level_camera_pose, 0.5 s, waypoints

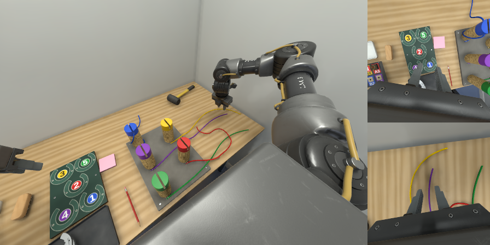R 246 520 607, 27 92 29, 71 2 -70, 30. L -435 338 135, -6 96 27, 98 0 20, 32. Base. Camera 1428, 0 74 67, 100 0 0
R562630402527592529571502430030 L391584284494596527598500520032 B500500500

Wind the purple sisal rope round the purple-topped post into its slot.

R565637404530592524562500422030 L391585284494596527598500520032
